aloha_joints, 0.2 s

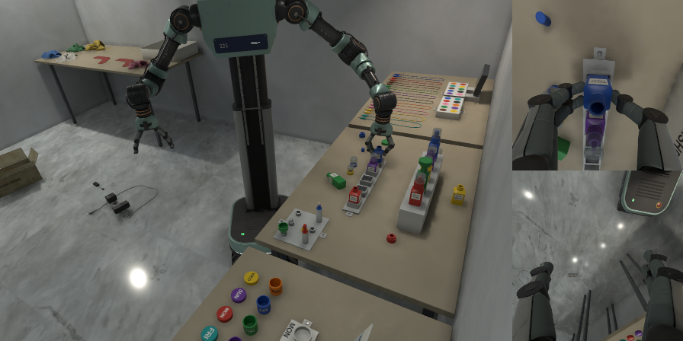R joints 0 38 109 39 -105 -90, 410 -387 222, 0 0 -100, -21 98 0, 126, tips 0 -75 146, 12 74 147, -12 74 147. L joints -13 51 75 54 -69 -132, 327 569 78, -2 0 -100, 49 87 -1, 32, tips 0 25 145, 12 -24 146, -12 -25 146. Torso joints 901. Base. Camera 1658 140 897, -83 -7 -55, -3 100 -9
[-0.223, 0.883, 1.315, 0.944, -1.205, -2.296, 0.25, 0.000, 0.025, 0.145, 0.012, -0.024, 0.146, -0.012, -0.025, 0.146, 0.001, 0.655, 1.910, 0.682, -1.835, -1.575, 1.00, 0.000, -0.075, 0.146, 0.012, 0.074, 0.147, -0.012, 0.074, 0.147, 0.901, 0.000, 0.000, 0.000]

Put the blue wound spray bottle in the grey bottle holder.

[-0.217, 0.877, 1.309, 0.938, -1.206, -2.299, 0.15, 0.000, 0.023, 0.144, 0.012, -0.022, 0.146, -0.012, -0.023, 0.146, 0.004, 0.652, 1.909, 0.679, -1.838, -1.576, 1.00, 0.000, -0.075, 0.146, 0.012, 0.074, 0.147, -0.012, 0.074, 0.147, 0.901, 0.000, 0.000, 0.000]
